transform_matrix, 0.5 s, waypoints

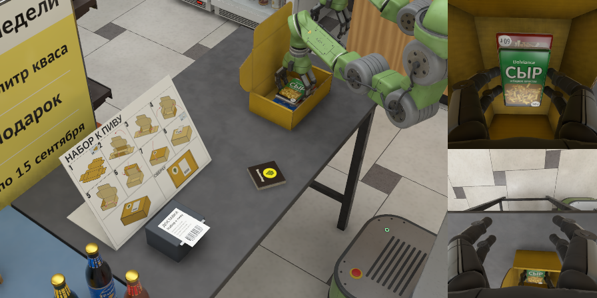R 595 -276 130, 9 0 -100, -100 -2 -9, 101, tips 18 -59 147, 18 59 147, -18 58 147, -18 -58 147. L 550 6 43, 0 0 -100, -100 0 0, 75, tips 18 47 146, 18 -43 146, -18 -43 145, -18 47 146. Base. Camera -211 1406 1298, 43 -57 -70, -80 -61 0
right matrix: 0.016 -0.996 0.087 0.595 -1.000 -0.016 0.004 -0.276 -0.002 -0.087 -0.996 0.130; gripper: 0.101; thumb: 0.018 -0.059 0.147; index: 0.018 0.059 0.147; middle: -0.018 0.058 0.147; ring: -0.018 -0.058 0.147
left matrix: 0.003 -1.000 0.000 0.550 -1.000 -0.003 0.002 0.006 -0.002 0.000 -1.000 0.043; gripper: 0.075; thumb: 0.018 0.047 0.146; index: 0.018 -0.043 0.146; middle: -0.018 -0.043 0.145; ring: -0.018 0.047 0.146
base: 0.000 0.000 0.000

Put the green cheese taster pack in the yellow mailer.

right matrix: 0.016 -0.996 0.087 0.595 -1.000 -0.016 0.002 -0.276 -0.001 -0.087 -0.996 0.130; middle: -0.018 0.059 0.146; ring: -0.018 -0.059 0.147
left matrix: 0.003 -1.000 0.000 0.550 -1.000 -0.003 0.003 0.006 -0.003 0.000 -1.000 0.043; gripper: 0.094; thumb: 0.018 0.057 0.146; index: 0.018 -0.055 0.147; middle: -0.018 -0.055 0.147; ring: -0.018 0.057 0.146
